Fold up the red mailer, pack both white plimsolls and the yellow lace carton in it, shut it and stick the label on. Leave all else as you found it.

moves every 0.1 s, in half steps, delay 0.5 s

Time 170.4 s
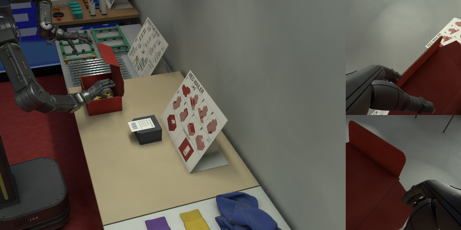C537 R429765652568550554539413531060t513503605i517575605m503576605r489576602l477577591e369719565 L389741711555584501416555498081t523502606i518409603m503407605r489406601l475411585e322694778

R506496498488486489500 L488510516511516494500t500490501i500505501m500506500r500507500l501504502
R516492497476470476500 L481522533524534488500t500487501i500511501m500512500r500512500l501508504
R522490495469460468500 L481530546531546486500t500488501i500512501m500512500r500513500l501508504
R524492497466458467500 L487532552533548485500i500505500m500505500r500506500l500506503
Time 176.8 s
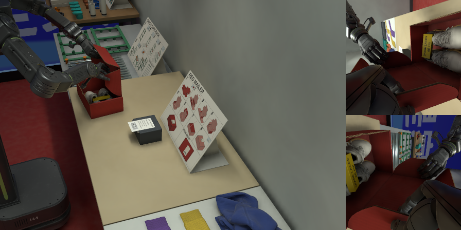C537 R426758669569564533457499590000t514524603i517535603m504534603r489553601l477557592e384704568 L409758717575564518477500597000t512476604i517467602m503465604r489446602l477441592e314711775

R486508494507488487500 L494506495505470490500e419648177
R487506493505490490500i497484491r500499500l500499500 L483520512503476497500t502476490i498513492r500502500e446578236
L482520510m502507495r500501500l500502500e476526350
Rt499522492i497483490m500495497l500499500 L490512507503494501500e491506440
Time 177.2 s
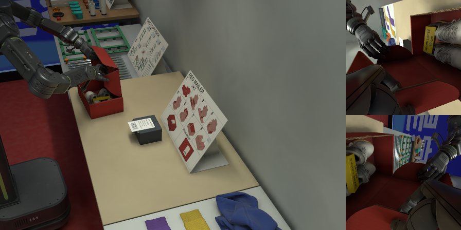C537 R425759668572558539452500588000t515524604i517535603m504533603r489553601l477557592e383704566 L410758714576558530463501593000t513476603i517466602m503465604r489448602l477442592e309726767

Lr500501500l500502500e498500482
hold
L499506503500498500500
L500506500i498512493r500501500l500502500
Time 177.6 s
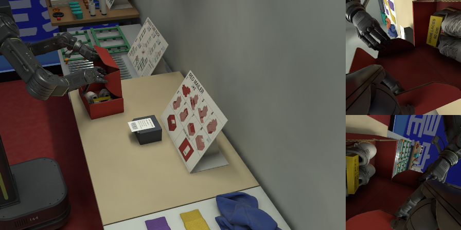C537 R423760666573551545447501585000t516525603i518536603m505534603r490552601l477556592e382704565 L410758712574552542450502587000t512475603i517465603m503464604r489450601l477444592e295753715

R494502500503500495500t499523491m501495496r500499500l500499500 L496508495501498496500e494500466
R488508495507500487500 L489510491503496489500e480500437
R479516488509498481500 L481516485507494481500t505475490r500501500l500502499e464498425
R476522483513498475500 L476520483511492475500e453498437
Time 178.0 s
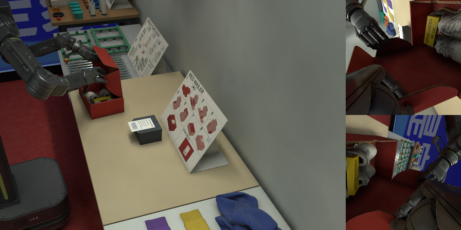C537 R423760667573551545446501584000t516525603i517536603m504534603r490551601l477555592e382704565 L409758713574552543449501586000t511475603i517466602m503464604r489451601l477446592e295753713

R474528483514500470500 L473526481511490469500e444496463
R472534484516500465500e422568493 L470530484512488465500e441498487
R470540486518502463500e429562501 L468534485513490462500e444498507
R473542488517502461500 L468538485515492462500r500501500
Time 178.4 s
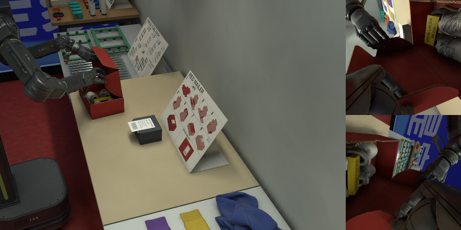C537 R422762666576546547446502584000t516525603i517536603m504534603r490550601l477555592e377709564 L408759711576546546448503585000t512475603i517466602m503464604r490452601l477448592e292753705

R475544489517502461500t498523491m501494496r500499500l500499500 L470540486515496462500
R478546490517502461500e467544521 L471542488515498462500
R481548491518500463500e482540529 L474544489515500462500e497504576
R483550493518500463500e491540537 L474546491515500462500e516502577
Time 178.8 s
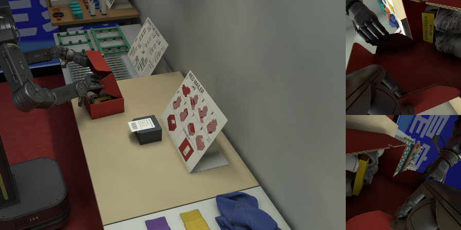C537 R418766663581528551446504584000t516525603i517536603m504534603r490550601l477555592e368717562 L404762709580529552444507582000t512476603i517466602m503464604r490452601l477449591e284753701

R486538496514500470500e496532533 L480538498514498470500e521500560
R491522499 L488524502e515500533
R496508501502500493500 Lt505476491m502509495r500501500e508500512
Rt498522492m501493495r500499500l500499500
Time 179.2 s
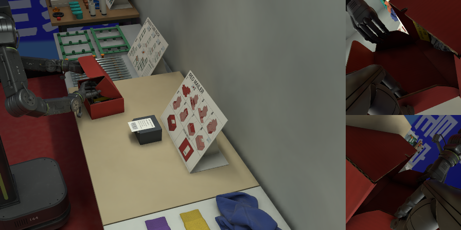C537 R414774661586499552449507585000t516525603i517536603m504534603r490550601l477554592e358728566 L398768705583501556444513582000t512476603i517466602m503464604r490453601l477449591e277753710

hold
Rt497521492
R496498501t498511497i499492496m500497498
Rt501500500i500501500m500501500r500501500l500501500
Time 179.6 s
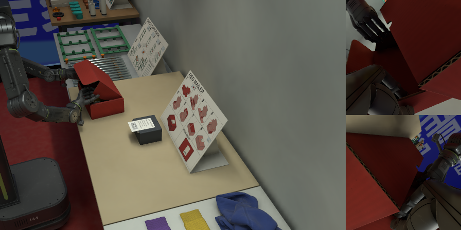C537 R412779660585485551450508586000t516525603i517536603m504534603r490549601l477554592e357732570 L396772705582487556445515582000t512476603i517466602m503464604r490453601l477449591e280753718

R494498500t500499500r500502500l500502500e506496498
Rt500499500i500501501m499502500r500503500l500503500 Lt506475490m502509493r500501500
Rt499499500i500502501m499502500r500503500l500503500
Rt499498499i500503501m500504500r500504500l500504500
R488502495t498492500i501514502m500512501r500510501l500509500
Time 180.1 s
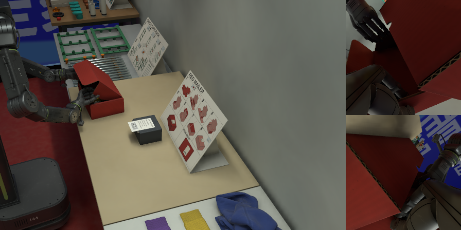C537 R412779660585485551450509586000t516524604i517536603m505534603r490549601l477553592e357732570 L396772705582487556445515582000t512476603i517467602m503464604r490454601l477449591e280753718

R472504484t497486500i501522501m500522502r500515501l500513500e498490486
R456496459501502502500t496480500i500526501m500523502r500515502l499517500e498470467
R449480432502504506500t496477498i500521500m500522501r500519501l499515498
R455462409507510521500t497481498i500516500m500517501r500514500l500509498
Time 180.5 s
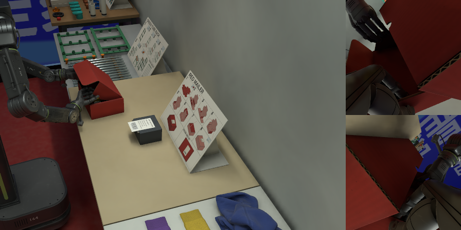C537 R411779660585485551450509586003t516521604i517538604m503536603r490552601l478556592e358731570 L396772705582487556445515582000t512476603i517467602m503464604r490455601l477449591e280753718

R464452400513520542500t500496500i500509499m500512500r500508499l500504499 L498502501
R481446399523524560500t501506501r500501499l500502499
R502442401530522568500t502510502r500497500l499500500
R526432429536516573500t501509501i500501500r500496500l500498501
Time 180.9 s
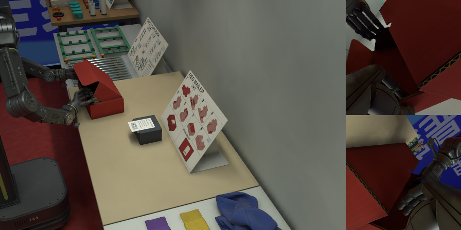C537 R405778653585486550450508587050t512500604i518564606m504562605r489570603l477576592e357727564 L396772705582487556445515582000t512476603i517467602m503464604r490455601l477449591e280753718

R542420472538512574500t500507500
R550416524539510576500
R546420565535510577500t500502500
R540428588529510577500
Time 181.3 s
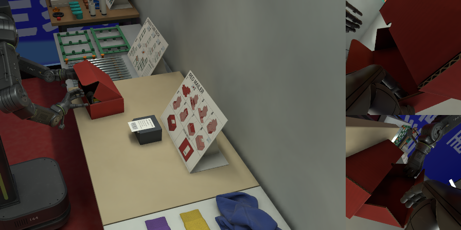C537 R401770635591510539463483591062t512498604i518573605m503573605r489577602l477578590e357709552 L396772705582487556445515582000t512476603i517467602m503464604r490455601l477449591e280753718

R537432597522512577500
R528440596516512570500
R514450592511514562500
R503458589507514554500
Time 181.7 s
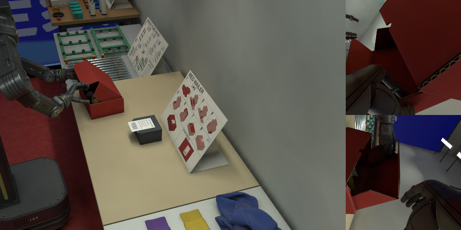C537 R408758633584539538482453586056t512505604i518574605m503574605r489574602l477576591e363695550 L396772705582487556445515582000t512476603i517467602m503464604r490455601l477449591e280753718

R488472596503518556500
R472486605498524559500 Lm502510493r500501500
R453502609493530565500
R438512608490534566500
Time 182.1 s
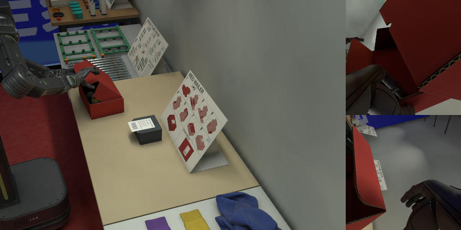C537 R415747651559571539519441579056t513505605i518574605m503574605r489574602l477576591e368695552 L396772705582487556445515582000t512476604i517467602m503464604r490455601l477449591e280753718

R430518604486530548500
R428522598483524526500e523604646
R445532570486514509500
R467544536
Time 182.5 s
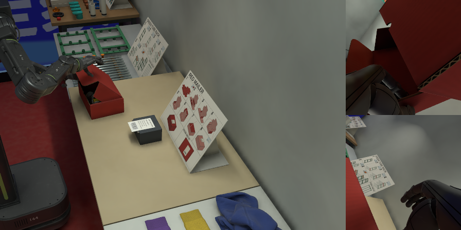C537 R411745669536588532550453572056t513505605i518574605m503574605r489574602l477576591e376709563 L396772705582487556445515582000t512476604i517467602m503465603r490456601l477449591e280753718

R486540509
hold
hold
hold
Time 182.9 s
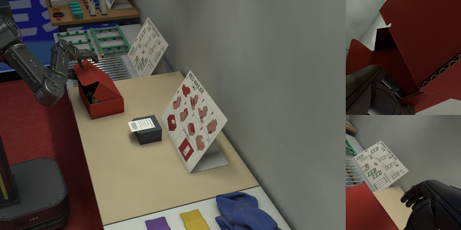C537 R399749686519596520570472566056t513505605i518574605m503574605r489574602l477576591e381727587 L396772705582487556445515582000t512476604i517467602m503464604r490456601l477449591e280753718

hold
hold
hold
R500500500
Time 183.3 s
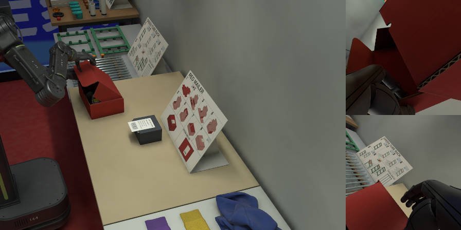C537 R397754687520596519570473566056t513505605i518574605m503574605r489574602l477576591e380730589 L396773705582487556445515582000t512476604i517467602m503464603r490456601l477449591e280753718

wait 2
R500500500
Lt506475491m502511492r500501500
hold
Rt499501500 Lt505479492i498510494m502509493
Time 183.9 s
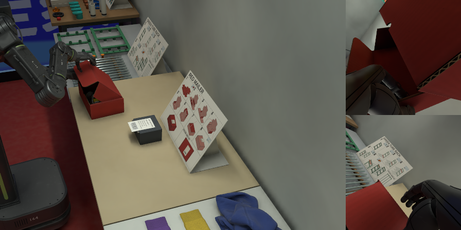C537 R397754687520596519570473566056t513505605i518574605m503574605r489574602l477576591e380730588 L396773705582487556445515582000t512476604i517467602m503464603r490456601l477449591e280753718

L498500501t502491498i499504498m501504498
L496500499t500501500i500499500m500499500r500499500
Lr500498500l500499500
Rt499501499 Lt500501500i500498501m500498500r500497500l500497500
Lt501501499i500497501m500497500r500496500l500497500
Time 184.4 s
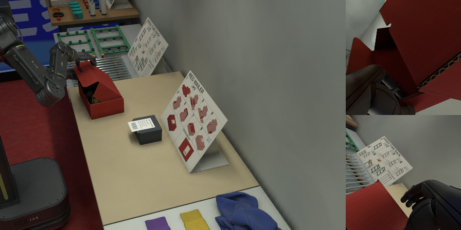C537 R398754687520596519570473566056t513505605i518574605m503574605r489574602l477576591e380730588 L396773705582487556445515582000t512476604i517467602m504464603r490457601l477449591e280753718

L495500497t501503499i500493501m500494500r500495500l500495500
Rt501500500 L481500491t501507500i501480503m500485501r500490501l500490501e490498509
L460504485500502500500t501511500i501474503m500482501r500487501l500489500e477496520
Rt501499501 L442510489498522507500t500507501i501480502l500491500e467484575
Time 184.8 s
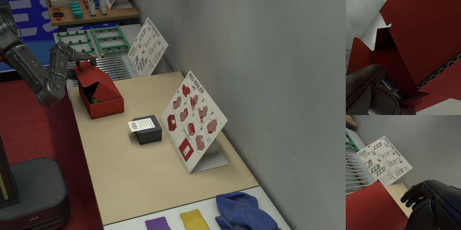C537 R398755687520596519570473566056t512505604i518574605m503574605r489574602l477576591e380730588 L396773705582487556445515582002t512479604i517467602m503463603r490455601l477448591e279753718

L435516500495546518500t500501500i500490500m500489501l500496500e474466643
L435520519494564527500t500496501i500497500l499500500e495440690
L437524534493572532500t500495500l500502500e525414706
L452522553494574533500t500495500i500499500e566386702
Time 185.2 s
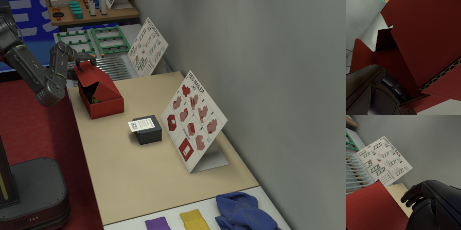C537 R398755687520596519570473566055t512506604i518574605m503574605r489574602l477576591e380730588 L394773704582488556445515582017t513484604i517455604m503453604r490447601l477441592e279753718

L469518567494574533500t500496500e605364681
L498514568494574535500e647360638
L529514560496574535500e677370582
R499508498 L556514543496574535500e697388526
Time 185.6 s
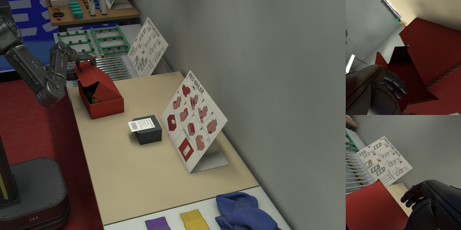C537 R398754687520596519570473566056t513505605i518574605m503574605r489574602l477576591e380730588 L382777704597501526474513596034t513486604i518440605m503440605r490439602l477436591e275744748

R497518497 L569510526496574535500e698416475
R497526497 L557514509500556527500e649456453
R499528498 L536520495e586492454
R500528500 L513518489
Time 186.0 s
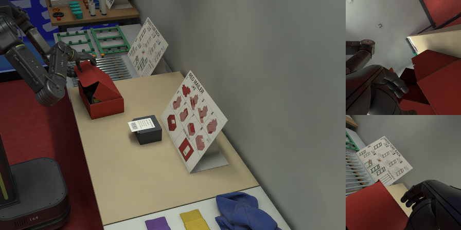C537 R398754687520596519570473566056t513504605i518574605m503574605r489574602l477576591e380730588 L379780712597518487511516598030t513482604i518440605m503439605r490439602l477437591e290727770

R501532502
R501536502501500497500t499501500
R504540501503500495500i500498500
R505538503506500494500
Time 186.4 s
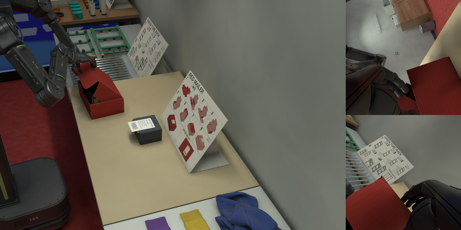C537 R398758687519596519570473566056t513505605i518574605m503574605r489574602l477576591e378731588 L390784714579535450545523586030t513482604i518440605m503439605r490439602l477437591e325712768

R507536502506500494500t500505500i500497500m500499500r500496500l500496500
R504532501508500493500t500509500i500495501m500498500r500494500l500494500 Li502499501
R499532498508500491500
R494532495511500488500i500495500m500497500l500497500
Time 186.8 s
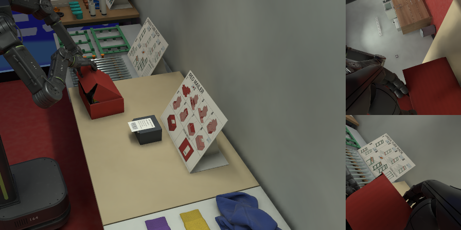C537 R398764687521596520570471566059t513503605i518575605m503574605r489574602l477576591e376732587 L390785714579535449545523586030t513482604i516440605m503439605r490439602l477437591e326713767

R489532493514500485500 Li503498500
R483530486503500497500i500495500r500499500
R479526481487500512500i500496500m500499500e507492496
R478522476479500521500t499503500i500497500 L497492503
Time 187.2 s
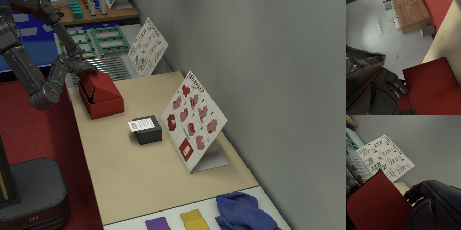C537 R399770688525594524569465564056t513505604i518575605m504573605r489569602l477570591e372734586 L390785714579535449545523586030t513482604i516440605m503439605r490439602l477437591e326713767

R476522472481500519500t499501500i500497500m500499500 L495478510
R476526470486500515500t499497500i500499500r500505500l499503500 L490464516i503499500
R478530471487500512500t500496500i500501501m500500499r500506500l500506500 L489456518i500501500
R483532474489500512500 L480452529i498501500
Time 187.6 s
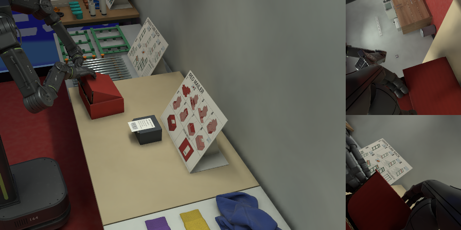C537 R397775686527593526568462563054t514507605i518574605m504573606r490568602l477569592e368736584 L390785714579535449545523586030t513482604i517439605m503439605r490439602l477437591e326713767

R488534476491500511500t500498500i499500500m500499500 L470450543
R495530483l500501500 L463446554
R497524490497500503500 L461444556
R497514497m500497500 L470458539
